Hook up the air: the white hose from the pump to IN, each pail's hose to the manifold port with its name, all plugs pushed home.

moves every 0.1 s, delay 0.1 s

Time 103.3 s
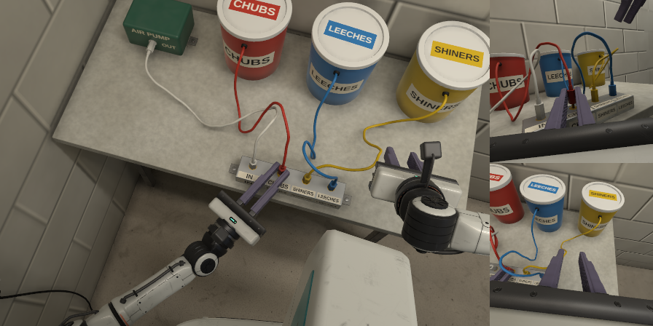C569 R572706332516574566597501475032e633650266 L521749340567487573574498432016e417745246

hold
hold
Le498499502
Le496497506
L500506501e495496507
L500511500498499503500e499499501
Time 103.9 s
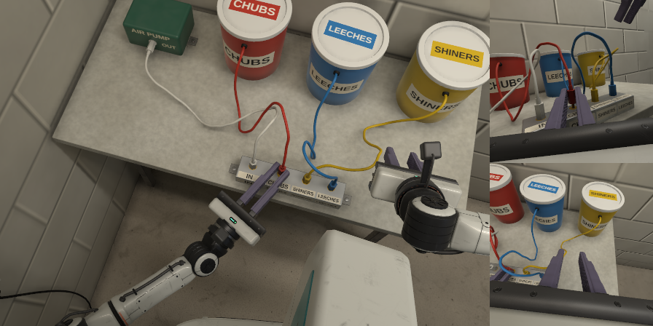C569 R572706331516574566597501475032e633650266 L521749340567487573574498433017e416744247

L499517500497499504500e504503492
L499521499496497505500e510508483
L499521498497495506500e515510477
L498522498497495504500e515509477
L497522498495494501500e513507481
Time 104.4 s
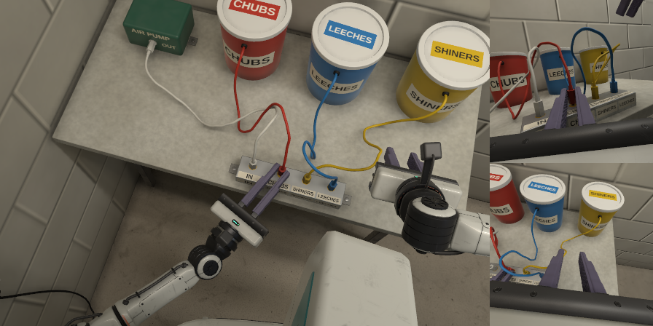C569 R572706331516573566597501475032e633650266 L521750340563488577577501437017e420746244

L498522498493494501500e518509476
L498522499491494502500
L499521499491494504500
L500521498493494506500
L500518499496496505500
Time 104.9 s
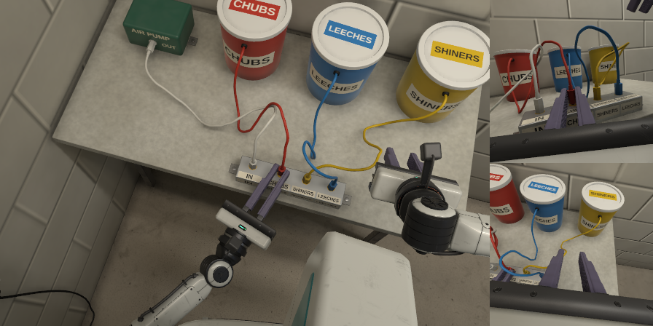C569 R572706331516573566597501475032e633650266 L521750341553490584584497446017e431751233

L499513498499499501500
L499507499500500500500
L500501500500500500500
L500500500500500500500
hold
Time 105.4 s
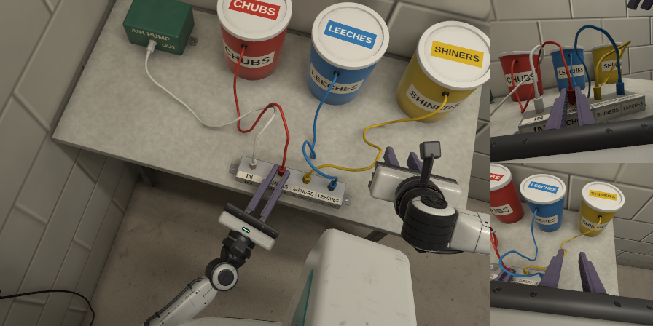C569 R572706332516574566597501476032e633650266 L521750341550488586586499450017e433751232

hold
L500507499498501501500
L499513499497502502500
L499519497496503504500
L499523496496504506500
L499525496496505505500
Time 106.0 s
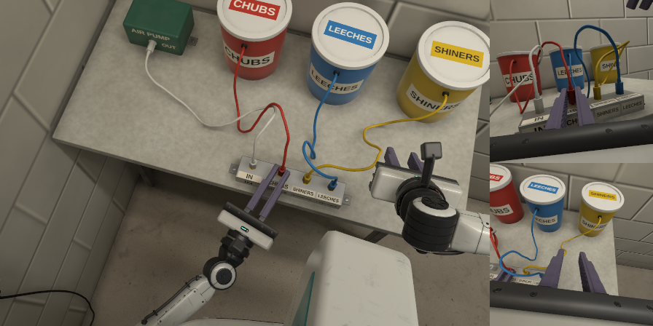C569 R572706331516573566597501475032e633650266 L521750341552488585585500447017e431751233

L498525496495506502500
L497526497493506501500
L497526498491506502500
L497525498490505504500
L498525498490505506500
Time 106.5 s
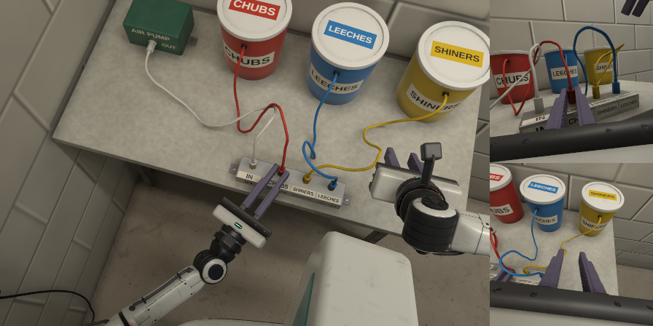C569 R572706331516573566597501475032e633650266 L521751341560488579579497439017e422747242

L499524497492506508500
L499524497495506508500
L499523497498506507500
L498522496498506505500
L498518498497504502500
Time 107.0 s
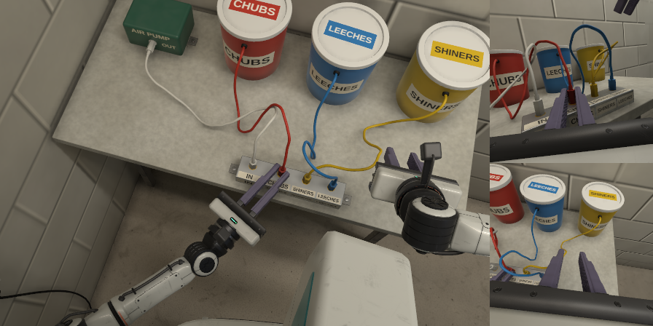C569 R572706331516574566597501475032e633650266 L521751340568490573573501432017e417744247

L498512499496502500500
L499505500497500499500
L500500500500500499500
L500498500
hold
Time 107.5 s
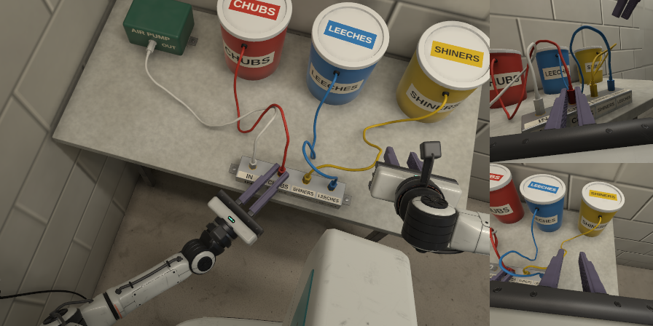C569 R572706332516574566597501476032e633650266 L521751340569489571571499430017e414742251

hold
L500498500500500499520
hold
hold
hold
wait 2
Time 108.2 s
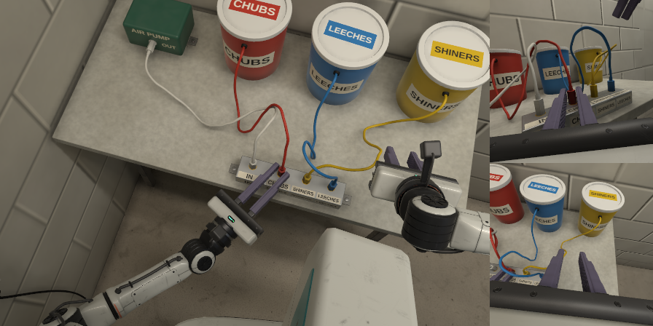C569 R572706332516574566597501475032e633650266 L521750341569488571571498430031e414742252

L499502499
L491501491
L483499482
L477494477
L477487476
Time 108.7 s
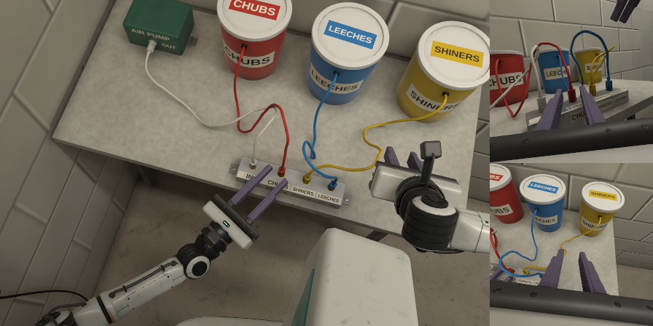C569 R572706332516574566597501476032e633650266 L517750337569488571571498430037e409739249

L483475481
L491466488e487491485
L496467493
L498474496
L500485498
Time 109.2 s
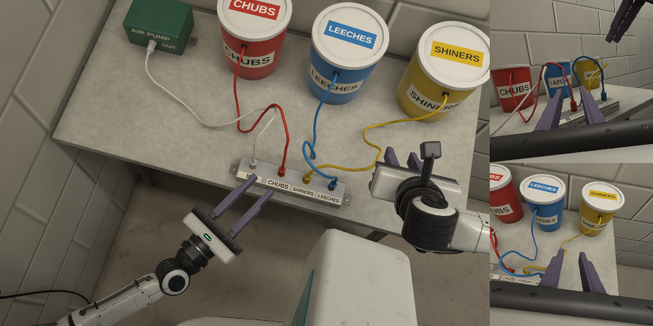C569 R572706332516574566597501476032e633650266 L510737328569489571571498430037e400733240

hold
hold
hold
hold
hold
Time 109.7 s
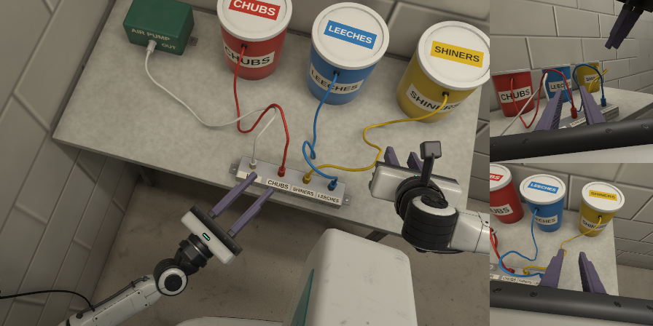C569 R572706332516574566597501475032e633650266 L509733327569488571571498430037e400734238

hold
hold
hold
hold
hold
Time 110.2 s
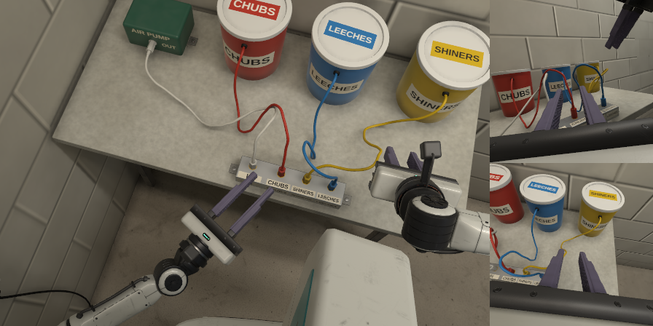C569 R572706332516574566597501475032e633650266 L509733327569488571571498430037e400734238

hold
hold
hold
hold
hold
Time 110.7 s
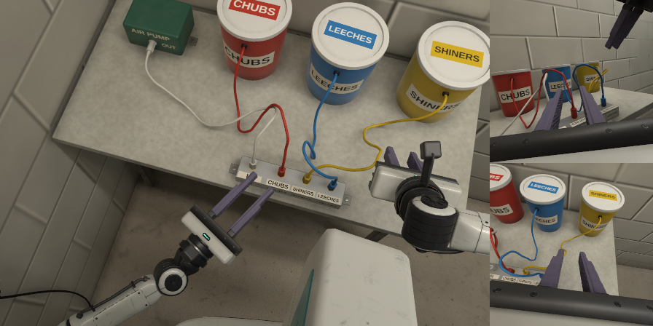C569 R572706332516574566597501475032e633650266 L509733327569488571571498430037e400734238

done
